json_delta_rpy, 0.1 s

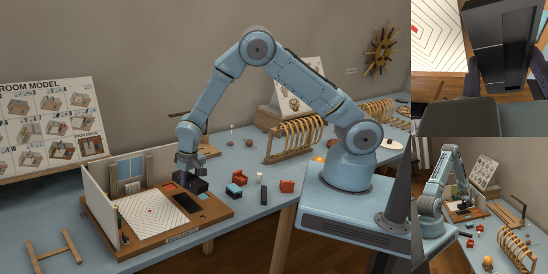R 563 139 88, 6 3 -100, -38 -92 -5, 55. Base. Camera 176 1079 702, 30 -87 -40, -93 -35 7

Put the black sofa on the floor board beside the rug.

{"arm": {"position": {"x": 1.2, "y": 3.4, "z": -12.0}, "rotation": {"roll": 0.5, "pitch": -0.1, "yaw": -3.3}, "grip": 0.64}}
